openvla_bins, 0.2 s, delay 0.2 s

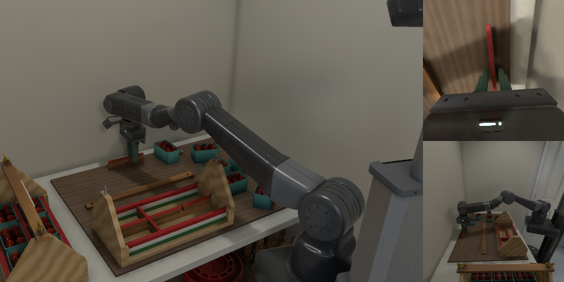R -279 57 1618, -5 89 45, -56 -40 73, 22. Base. Camera 834, 5 -89 -45

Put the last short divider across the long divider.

128 128 128 128 128 128 1 128 128 128
